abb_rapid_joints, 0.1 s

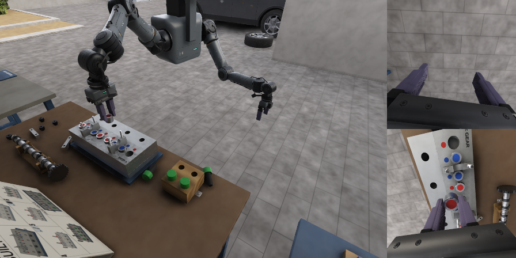R joints -25 137 -31 65 -43 63 -97, 365 -752 1075, 0 0 -100, 15 -99 0, 29. L joints 34 -3 -5 64 0 -98 6, 615 183 732, 0 0 -100, 0 100 0, 94. Torso joints 342. Base. Camera 1057 -1025 1526, -53 59 -61, 74 67 1
T_ROB_R: MoveAbsJ [-25.4,136.9,-30.9,64.8,-43.0,62.7,-96.9], vmax, fine, tool0;
T_ROB_R: g_MoveTo 29.4;
T_ROB_L: MoveAbsJ [34.0,-3.5,-5.2,63.7,-0.2,-97.8,6.5], vmax, fine, tool0;
T_ROB_L: g_MoveTo 94.0;
Set_torso [342.4];
Set_base [0.0,0.0,0.0];

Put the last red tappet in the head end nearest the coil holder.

T_ROB_R: MoveAbsJ [-38.4,137.3,-25.0,52.4,-39.0,69.4,-92.8], vmax, fine, tool0;
T_ROB_R: g_MoveTo 0.2;
T_ROB_L: MoveAbsJ [34.0,-3.5,-5.1,63.7,-0.2,-97.9,6.4], vmax, fine, tool0;
Set_base [0.0,-0.1,0.0];
